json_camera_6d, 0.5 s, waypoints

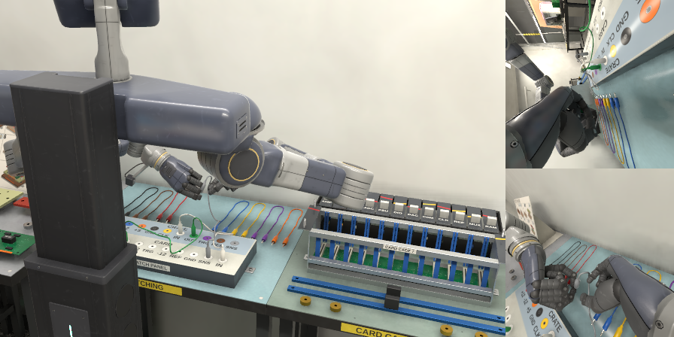R -116 58 1570, -75 65 5, -14 -23 96, 12, tips 15 28 124, 15 66 125, 6 43 75, -10 40 66, -22 39 60. L -146 77 1570, 73 47 49, -34 -37 86, 0, tips 18 -38 106, 19 -52 108, 6 -45 62, -10 -43 56, -22 -42 51. Base. Camera 787, 1 -92 -39
{"right": {"position": [-0.116, 0.058, 1.570], "rotation": [-0.642, -0.719, -0.267, -0.140, -0.232, 0.963], "gripper": 0.012, "thumb": [0.015, 0.028, 0.124], "index": [0.015, 0.066, 0.125], "middle": [0.006, 0.043, 0.075], "ring": [-0.010, 0.040, 0.066], "little": [-0.022, 0.039, 0.060]}, "left": {"position": [-0.146, 0.077, 1.570], "rotation": [-0.589, 0.800, 0.110, -0.341, -0.370, 0.864], "gripper": 0.000, "thumb": [0.018, -0.038, 0.106], "index": [0.019, -0.052, 0.108], "middle": [0.006, -0.045, 0.062], "ring": [-0.010, -0.043, 0.056], "little": [-0.022, -0.042, 0.051]}, "base": [0.000, 0.000, 0.000]}

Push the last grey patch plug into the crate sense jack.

{"right": {"position": [-0.135, 0.050, 1.566], "rotation": [-0.644, -0.717, -0.266, -0.137, -0.234, 0.962], "gripper": 0.012, "thumb": [0.015, 0.027, 0.124], "index": [0.015, 0.065, 0.125], "middle": [0.006, 0.043, 0.075], "ring": [-0.010, 0.040, 0.066], "little": [-0.021, 0.039, 0.059]}, "left": {"position": [-0.146, 0.077, 1.570], "rotation": [-0.590, 0.800, 0.110, -0.340, -0.370, 0.864], "gripper": 0.000, "thumb": [0.019, -0.042, 0.105], "index": [0.020, -0.047, 0.104], "middle": [0.006, -0.044, 0.063], "ring": [-0.010, -0.043, 0.056], "little": [-0.021, -0.041, 0.051]}, "base": [0.000, 0.000, 0.000]}
